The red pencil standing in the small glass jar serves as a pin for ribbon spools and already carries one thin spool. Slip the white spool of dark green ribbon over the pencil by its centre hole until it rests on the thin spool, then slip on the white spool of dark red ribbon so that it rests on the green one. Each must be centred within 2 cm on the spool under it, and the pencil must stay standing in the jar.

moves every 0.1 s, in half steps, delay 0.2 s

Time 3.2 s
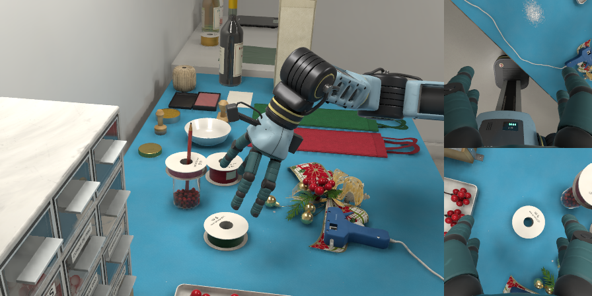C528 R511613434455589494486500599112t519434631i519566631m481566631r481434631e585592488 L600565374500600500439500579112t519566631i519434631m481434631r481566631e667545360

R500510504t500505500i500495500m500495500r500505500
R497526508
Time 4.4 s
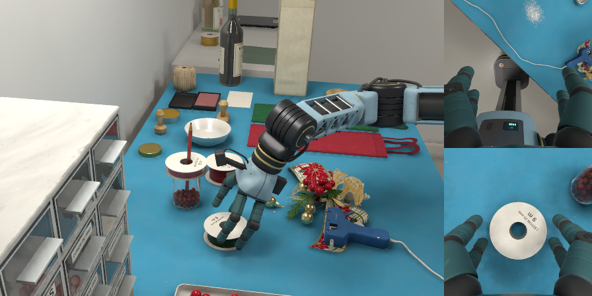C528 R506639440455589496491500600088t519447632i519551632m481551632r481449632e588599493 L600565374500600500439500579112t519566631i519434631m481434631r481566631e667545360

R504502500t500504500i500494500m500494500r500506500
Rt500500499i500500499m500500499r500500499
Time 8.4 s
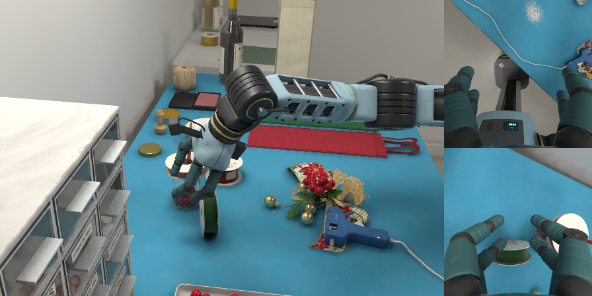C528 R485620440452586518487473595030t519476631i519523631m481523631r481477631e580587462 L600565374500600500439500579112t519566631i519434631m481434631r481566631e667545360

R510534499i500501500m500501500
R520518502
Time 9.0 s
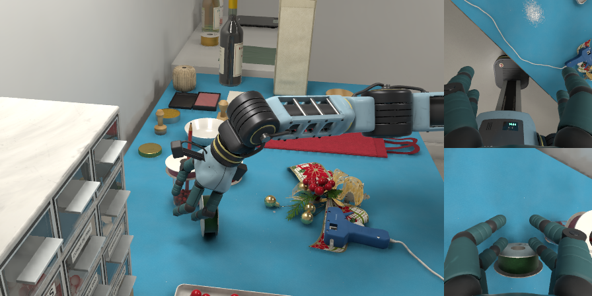C528 R488627439451585518487472595030t519477631i519523631m481523631r481477631e581592468 L600565374500600500439500579112t519566631i519434631m481434631r481566631e667545360

R536492505t500494500i500506500m500506500r500494500
R538494505t500482500i500518500m500518500r500482500
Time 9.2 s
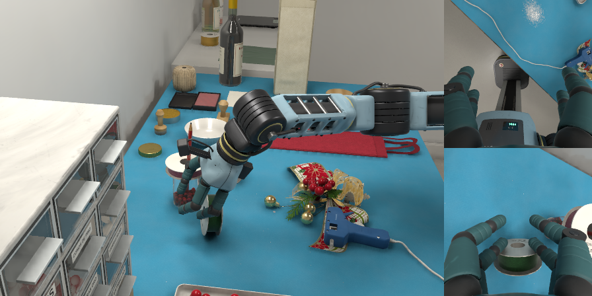C528 R491626440451585518487472595030t519477631i519523631m481523631r481477631e581593471 L600565374500600500439500579112t519566631i519434631m481434631r481566631e667545360

R542496507498500498500t500471500i500529500m500529500r500471500
R545494510492500497500t500471500i500530500m500530500r500470500
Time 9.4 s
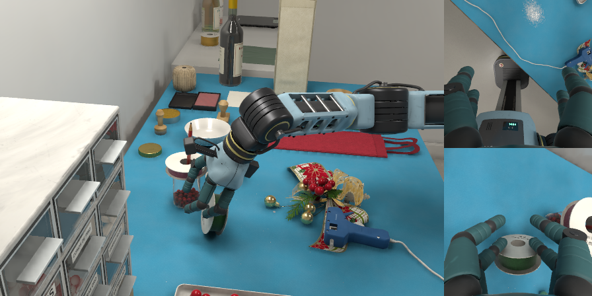C528 R493626440451585518487472595041t519471631i519528631m481528631r481472631e582594474 L600565374500600500439500579112t519566631i519434631m481434631r481566631e667545360

R549496514486500495500
R553496516480500494500
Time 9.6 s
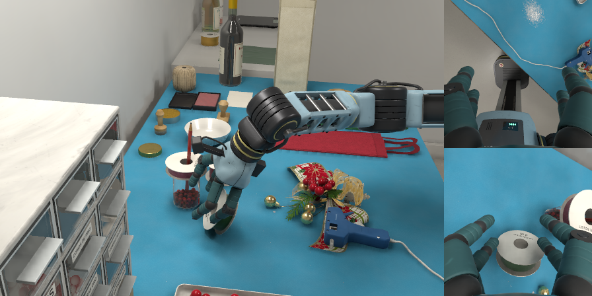C528 R497626441451586517487473595079t519451632i519546632m481547632r481453632e582594478 L600565374500600500439500579112t519566631i519434631m481434631r481566631e667545360

R555496516474500494500
R555496516472500494500
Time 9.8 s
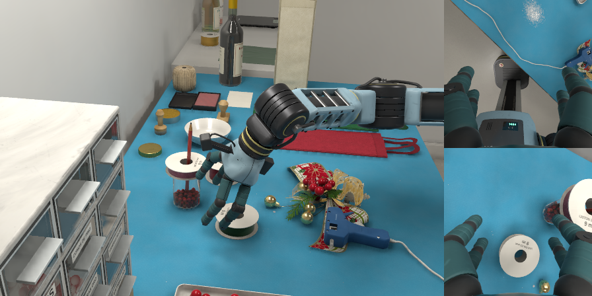C528 R501625442452587513486478597097t519443631i519556631m481556631r481444632e584595484 L600565374500600500439500579112t519566631i519434631m481434631r481566631e667545360

R553496516472500494500
R547496516475500492500
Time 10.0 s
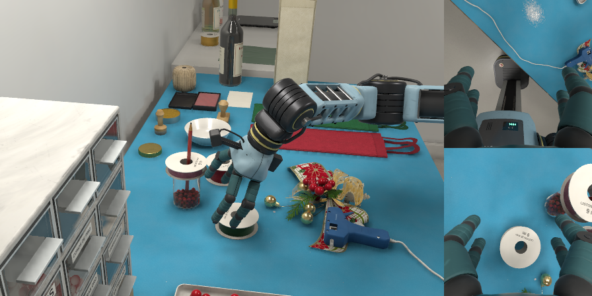C528 R505625443453588506486486598099t519442631i519557631m481557631r481442631e586595490 L600565374500600500439500579112t519566631i519434631m481434631r481566631e667545360

R541496511479500492500
R527496508484500495500
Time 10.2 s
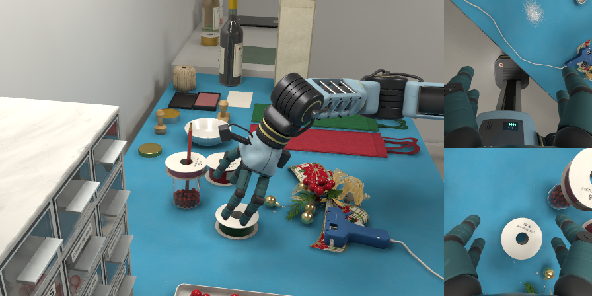C528 R509625444454589500486493599099t519442631i519558631m481558631r481442631e589594496 L600565374500600500439500579112t519566631i519434631m481434631r481566631e667545360

hold
hold
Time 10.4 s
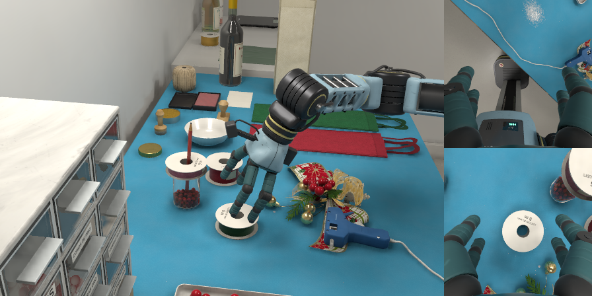C528 R512625445456590495486498599099t519442631i519558631m481558631r481442631e590593499 L600565374500600500439500579112t519566631i519434631m481434631r481566631e667545360

hold
hold
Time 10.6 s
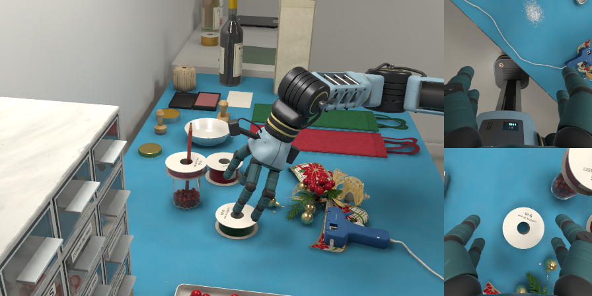C528 R512625445456590494486500599099t519442631i519558631m481558631r481442631e591593500 L600565374500600500439500579112t519566631i519434631m481434631r481566631e667545360

R504508502
R502522506t500504500i500496500m500495500r500504500
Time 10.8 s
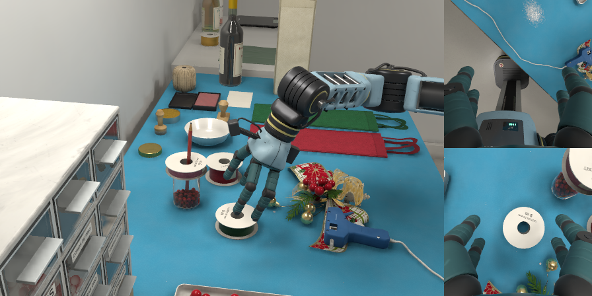C528 R512625445457590494486500599099t519442631i519558631m481558631r481442631e591593500 L600565374500600500439500579112t519566631i519434631m481434631r481566631e667545360

R501540512500500498500
R501552514t500504500i500496500m500496500
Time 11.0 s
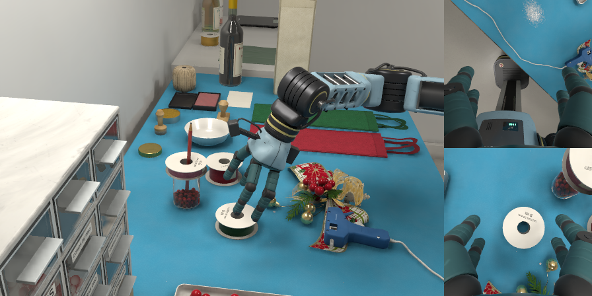C528 R512626446457590494486500599098t519443631i519557631m481557631r481443631e591593500 L600565374500600500439500579112t519566631i519434631m481434631r481566631e667545360

R501558512500500498500i500496500m500497500r500503500
R501558510t500506501i500490501m500491501r500509501
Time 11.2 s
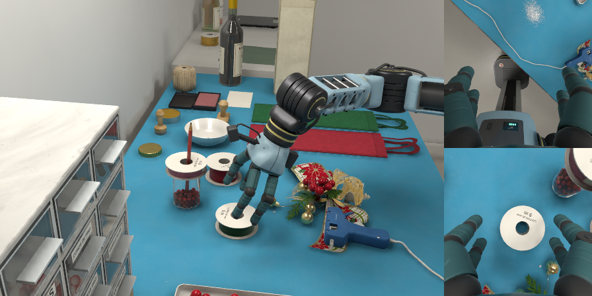C528 R512631447457590494486500599092t519446631i519554631m481554631r481446632e592594501 L600565374500600500439500579112t519566631i519434631m481434631r481566631e667545360

R502548504t500501500i500497500m500497500r500502500
R502534502t500499500i500502500m500501500r500499500
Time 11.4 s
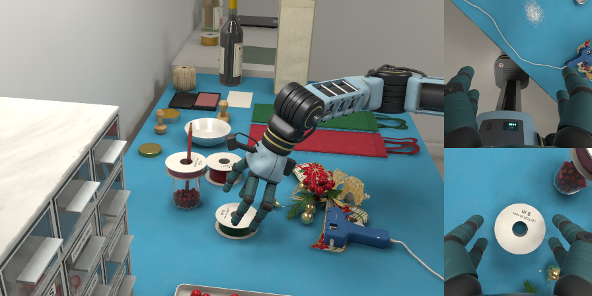C528 R512636448458590494486500599087t519448632i519551631m481552631r481448632e592594502 L600565374500600500439500579112t519566631i519434631m481434631r481566631e667545360

R504520500
Rr500497499
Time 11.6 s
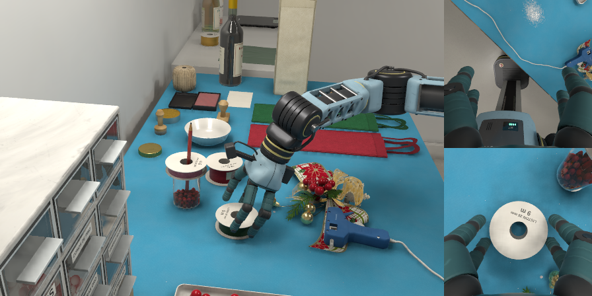C528 R512639448458590494486500599085t519448632i519549632m481549632r481450632e593595502 L600565374500600500439500579112t519566631i519434631m481434631r481566631e667545360

hold
R502498500t500504500i500495500m500495500r500504500
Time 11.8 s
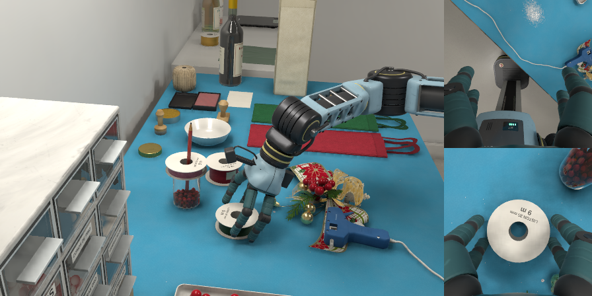C528 R512640448458590494486500599089t519447632i519552631m481552631r481447632e593595502 L600565374500600500439500579112t519566631i519434631m481434631r481566631e667545360

Rt500510500i500489500m500489500r500511500
Rt500510500r500512500
Rt500510500i500489500m500489500r500511500
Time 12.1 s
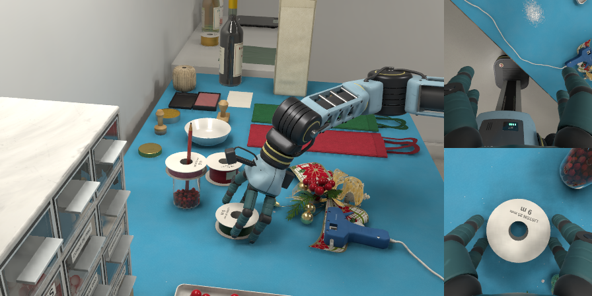C528 R512641448458590494486500599086t519449632i519551631m481550631r481448631e593595502 L600565374500600500439500579112t519566631i519434631m481434631r481566631e667545360

Rt500499500i500501500m500496500r500505500
Rt500502500i500495500m500497500
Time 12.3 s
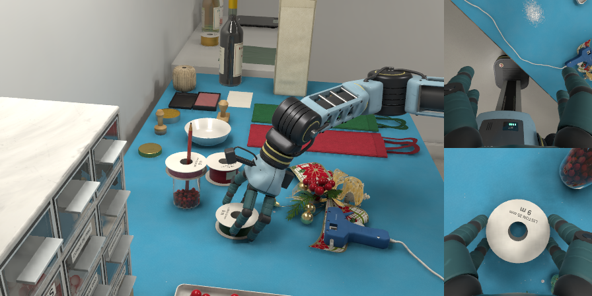C528 R512641448458590494486500599075t519454632i519546631m481543632r481456631e593595502 L600565374500600500439500579112t519566631i519434631m481434631r481566631e667545360

Rt500505500i500490500m500494500r500506500
Rt500509499i500485499m500490499r500510499
